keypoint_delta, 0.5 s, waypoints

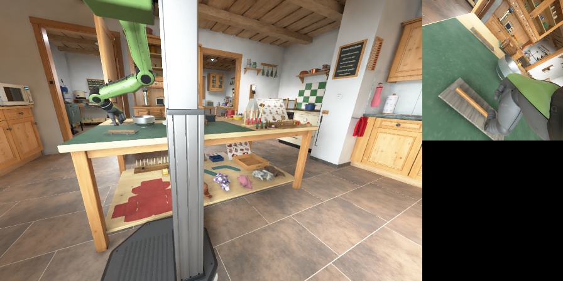R -602 174 930, 24 97 8, -8 -6 99, 14, tips 17 27 106, 17 67 107, 6 43 75, -10 40 66. Base. Camera 988, 1 27 96, 100 -2 0

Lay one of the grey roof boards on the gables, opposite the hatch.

R499508502499501501500502492t500501500i500499500m500500500r500500500 B500500500
